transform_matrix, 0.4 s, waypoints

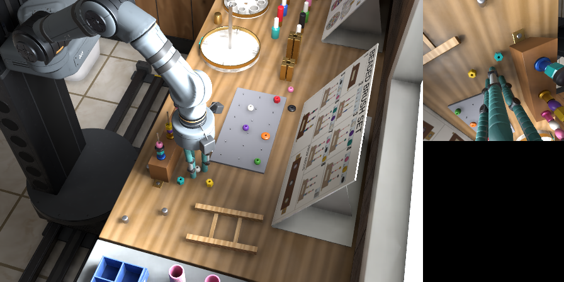R 551 -217 15, 0 0 -100, -94 -34 0, 25. Base. Camera 838 -956 1122, -19 59 -78, 96 29 -2
matrix: 0.336 -0.942 0.001 0.551 -0.942 -0.336 0.004 -0.217 -0.004 -0.002 -1.000 0.015; gripper: 0.025
base: 0.000 0.000 0.000

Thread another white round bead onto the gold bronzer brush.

matrix: 0.336 -0.942 0.002 0.552 -0.942 -0.336 0.004 -0.217 -0.003 -0.004 -1.000 0.015; gripper: 0.013
